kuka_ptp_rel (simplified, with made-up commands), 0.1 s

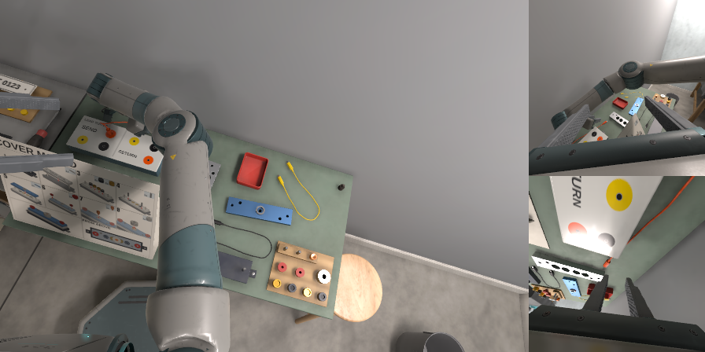R joints 80 -2 -113 51 76 -101 -31, 692 -139 88, -5 -65 -75, 100 -7 -1, 39. L joints 47 23 -16 142 -104 90 22, 480 24 451, 33 -85 -42, -90 -41 13, 128. Torso joints 793. Base. Camera 183 -261 983, 38 -17 -91, -2 -98 18

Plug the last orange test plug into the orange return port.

R: PTP_REL {A1 -1.10, A2 0.79, A3 0.26, A4 0.35, A5 0.04, A6 0.45, A7 1.80}
R: GRIP(35.6)
